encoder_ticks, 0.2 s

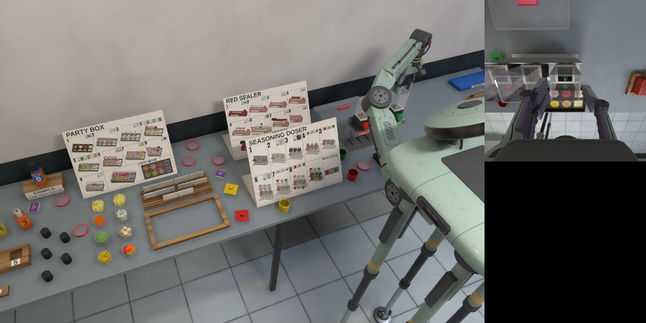R joints 2 115 84 59 -110 -108 -66, 716 -344 1062, 0 0 -100, 0 -100 0, 61. Torso joints 610. Base. Camera -394 878 2107, 65 -25 -72, -36 -93 0
2072,3362,3000,2722,800,823,1299,61,610,0,0,2048

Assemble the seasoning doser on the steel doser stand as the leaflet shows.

2044,3374,2977,2746,791,807,1294,58,609,0,0,2048
